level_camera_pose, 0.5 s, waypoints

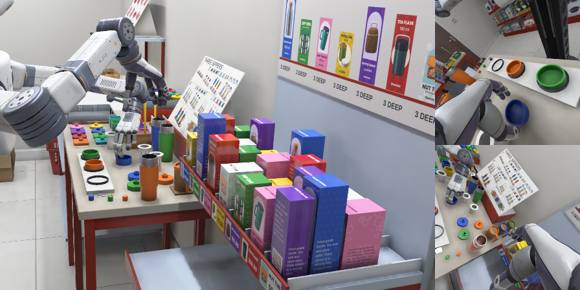R -190 306 1336, 0 100 0, 59 0 81, 96, tips 15 -12 123, 21 106 124, 4 106 125, -13 107 122, -28 104 102. L -310 572 1735, 0 100 0, 20 0 98, 65, tips 15 -7 124, 24 -87 125, 6 -87 125, -10 -41 66, -21 -40 59. Base. Camera 1471, 1 29 96, 100 -5 0
R453577584500600500559500581096t500500500i500500500m500500500r500500500l500500500 L422643684500600500520500598065t500500500i500500500m500500500r500500500l500500500 B500500500

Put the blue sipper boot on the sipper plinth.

L423649684500600500520500598065
